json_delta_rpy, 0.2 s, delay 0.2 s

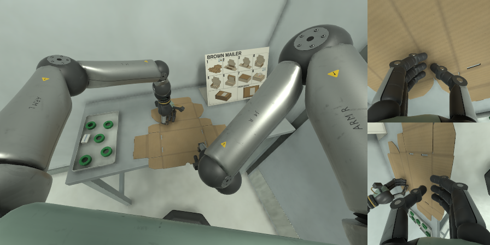R 404 -30 78, 63 23 -74, -69 -26 -68, 7, tips 0 -13 145, 23 12 147, 0 12 147, -23 12 146. L 611 152 21, 3 -3 -100, -97 23 -4, 6, tips 0 12 144, 23 -12 146, 0 -12 147, -23 -13 147. Base. Camera 129 9 622, 62 7 -78, 12 -99 0

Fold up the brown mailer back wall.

{"left": {"position": {"x": -7.9, "y": 0.0, "z": -0.8}, "rotation": {"roll": 0.2, "pitch": 0.2, "yaw": 1.1}, "grip": 0.19}}
